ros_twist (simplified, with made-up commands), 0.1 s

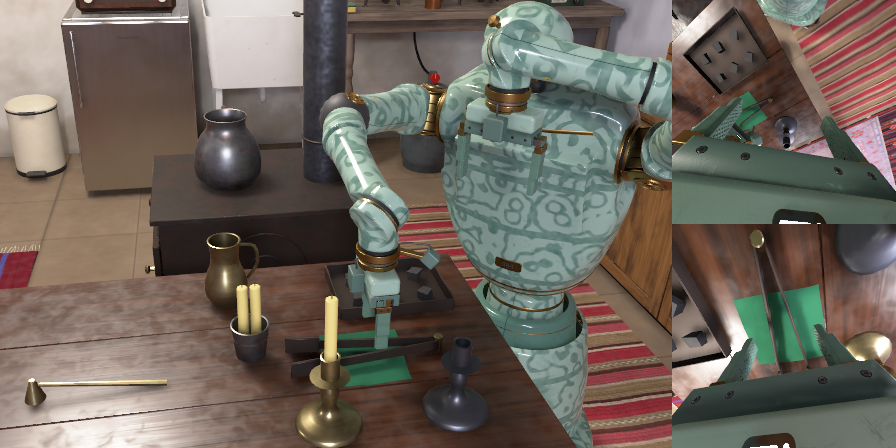R 638 -64 67, -1 1 -100, 71 70 0, 80. L 458 45 300, 0 0 -100, 0 100 0, 110. Camera 1513 427 776, -74 -49 -46, -56 83 2

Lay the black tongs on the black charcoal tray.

right_twist: {linear: {x: 0.001, y: -0.004, z: -0.109}, angular: {x: 0.00, y: 0.01, z: 0.04}}
right_gripper: {position: 0.080}
left_twist: {linear: {x: 0.000, y: 0.000, z: 0.000}, angular: {x: 0.00, y: 0.00, z: 0.00}}
left_gripper: {position: 0.110}
